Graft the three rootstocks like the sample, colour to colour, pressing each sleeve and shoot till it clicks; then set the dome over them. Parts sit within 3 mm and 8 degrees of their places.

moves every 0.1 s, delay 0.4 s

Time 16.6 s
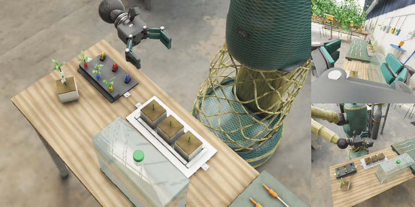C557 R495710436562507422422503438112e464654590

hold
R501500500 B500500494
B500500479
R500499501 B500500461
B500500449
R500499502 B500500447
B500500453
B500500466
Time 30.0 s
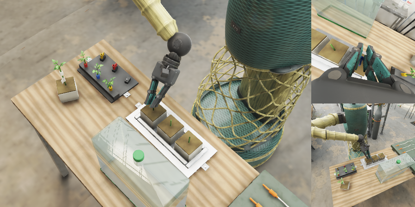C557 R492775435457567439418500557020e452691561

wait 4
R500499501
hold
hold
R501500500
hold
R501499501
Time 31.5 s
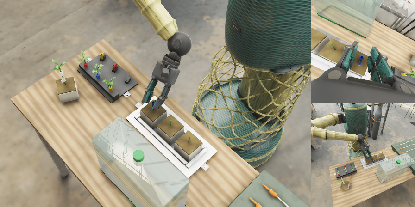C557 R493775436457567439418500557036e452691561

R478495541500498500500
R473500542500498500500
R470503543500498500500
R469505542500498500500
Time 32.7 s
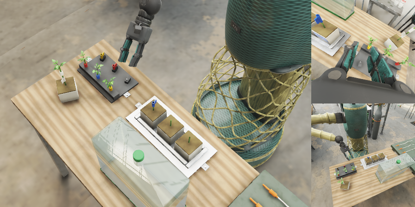C557 R467772484462566435414500551036e464694630

R474513539
R474514537500499500500
R474515532
R476515524501499501500
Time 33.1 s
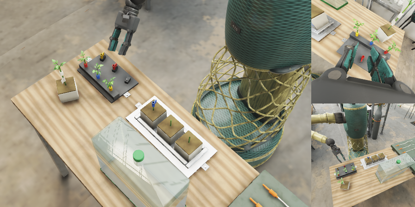C557 R455777503465566434412500548036e478703654

R481514515501499501500
R490508506
R496502501
hold
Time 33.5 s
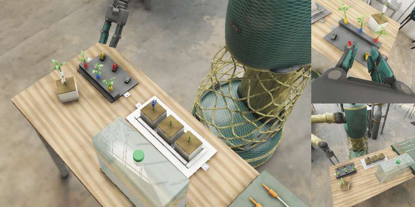C557 R444783519466566433411501546036e490711669

hold
hold
R497507492
R494515485
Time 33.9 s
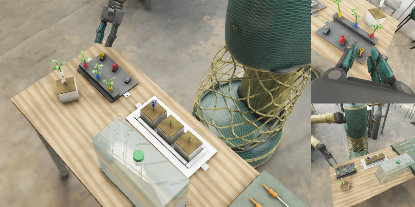C557 R440786521466566433411500545036e492713671

R492518482
R492516484
R494512487
R496509490
R499505494
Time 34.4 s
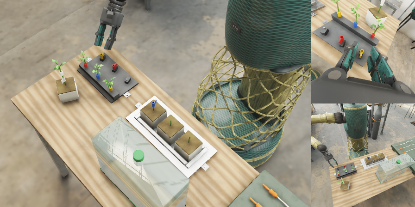C557 R439789518466566433411500545036e487711666

R500501498
hold
R500499500500500500464
hold
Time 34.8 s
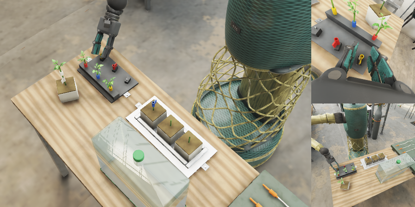C557 R436795513466567434411500545036e481709659

hold
hold
hold
hold
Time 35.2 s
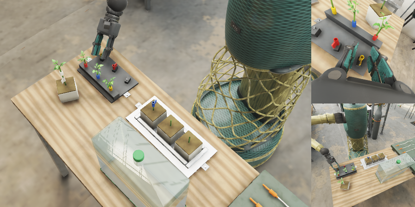C557 R436796512466566433411500545036e480710658

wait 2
R501491500
R502482498
R509477491
R517477481
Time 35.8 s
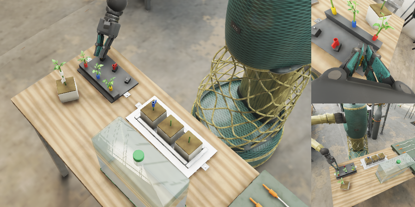C557 R436796512466566433411500545010e480710658

R525477471e488493485
R531479464
R534481461499500500500
R536482460
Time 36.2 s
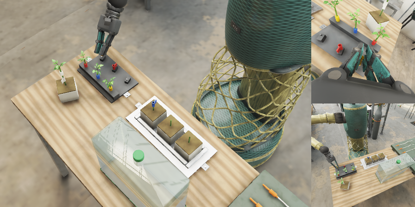C557 R438788510466566433411500545010e481707658

R536483460
R535484459500501500500
R534486459
R534486459
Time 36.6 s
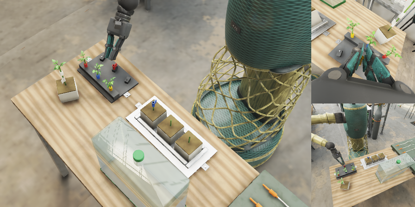C557 R451780494466566433411500546010e474703649

R535487459
R534488458
R534489457
R533490457499500500500
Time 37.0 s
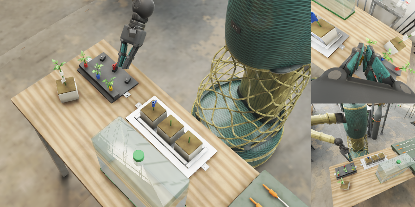C557 R466773477465567434412500547010e463696629

R533491457e491493438
R532493457500501500500e494493436
R530496455
R527498455
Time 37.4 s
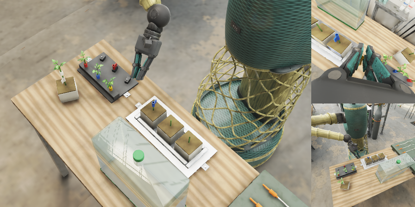C557 R481768459465567434412500547010e456689604

R521503462
R513506471
R505505484
R502502495
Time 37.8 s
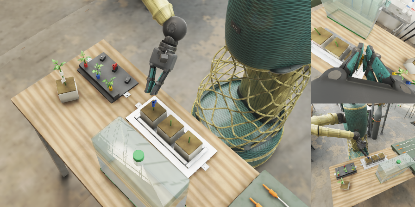C557 R494766439464567435412500548010e453686576

hold
hold
R507501492
R515502483
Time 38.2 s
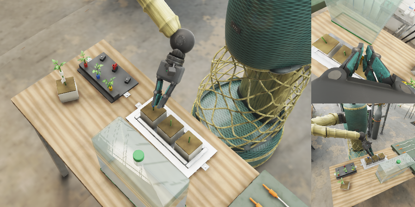C557 R498768429464567434412500548010e454686559

R519502478
R520503478
R516505484
R511507489
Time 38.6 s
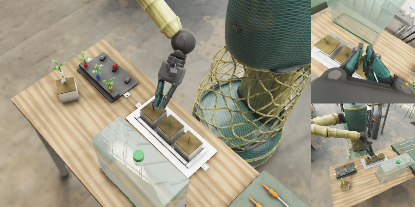C557 R501768427465566434412500547010e454686557

R506508494
R502509498
R500509500
R500508501
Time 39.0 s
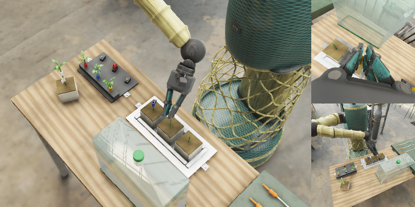C557 R508770419464566434412500548010e456687544

hold
R500501500
hold
R500500500
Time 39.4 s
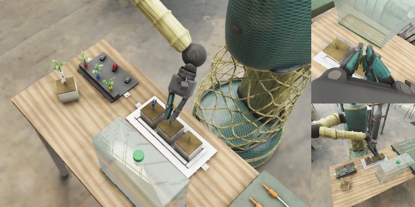C557 R509774418464566434412500548010e456690540

hold
R500503500
R500506500
R500507500
R500507500
R500509500
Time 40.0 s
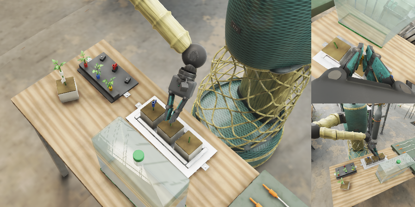C557 R509774418464566434412500547010e456691540

R500512500
hold
hold
R500505500
